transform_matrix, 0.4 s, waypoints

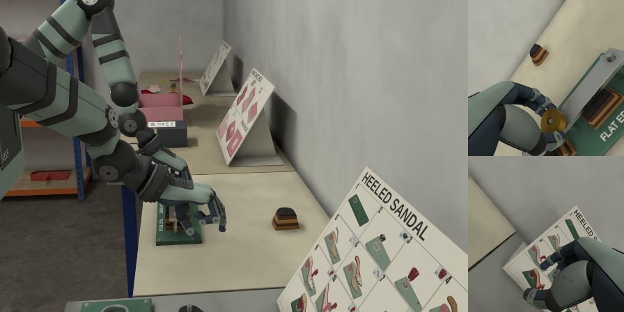R 509 -233 161, 33 -1 -95, 95 0 33, 20, tips 12 17 104, 13 62 105, 5 36 62, -9 34 56. L 453 163 75, 0 -1 -100, -100 7 0, 25, tips 11 -19 104, 20 -57 105, 5 -57 105, -8 -36 47. Base. Camera 451 -1028 553, 12 94 -31, 99 -12 1
right matrix: 0.000 0.945 0.327 0.509 1.000 0.004 -0.013 -0.233 -0.014 0.327 -0.945 0.161; gripper: 0.020; thumb: 0.012 0.017 0.104; index: 0.013 0.062 0.105; middle: 0.005 0.036 0.062; ring: -0.009 0.034 0.056
left matrix: -0.073 -0.997 0.001 0.453 -0.997 0.073 -0.006 0.163 0.006 -0.002 -1.000 0.075; gripper: 0.025; thumb: 0.011 -0.019 0.104; index: 0.020 -0.057 0.105; middle: 0.005 -0.057 0.105; ring: -0.008 -0.036 0.047
base: 0.000 0.000 0.000

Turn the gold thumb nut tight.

right matrix: 0.000 0.945 0.326 0.509 1.000 0.005 -0.015 -0.232 -0.015 0.326 -0.945 0.161; gripper: 0.019; thumb: 0.012 0.017 0.105; index: 0.012 0.062 0.105
left matrix: -0.725 -0.689 0.000 0.456 -0.689 0.725 0.001 0.163 -0.001 0.001 -1.000 0.075; gripper: 0.010; thumb: 0.014 -0.043 0.096; index: 0.019 -0.045 0.101; middle: 0.005 -0.048 0.102
